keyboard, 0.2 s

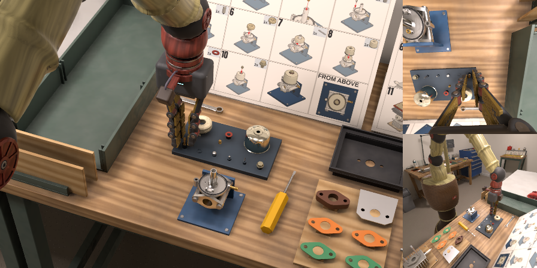R -14 908 888, 1 100 0, -94 1 34, 14. Base. Camera 947, 1 71 70, 100 -2 0

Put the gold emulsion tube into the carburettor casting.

> x14
